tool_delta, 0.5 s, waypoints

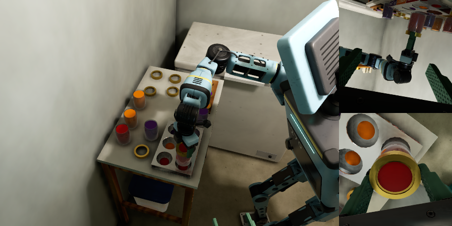R 67 901 619, -1 100 0, 48 1 -88, 69. L 206 857 310, -16 19 97, -99 0 -16, 100. Base. Camera 1054, 1 74 67, 100 -1 0

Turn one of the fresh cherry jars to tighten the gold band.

R500502514500500500489 L500500501500500500500
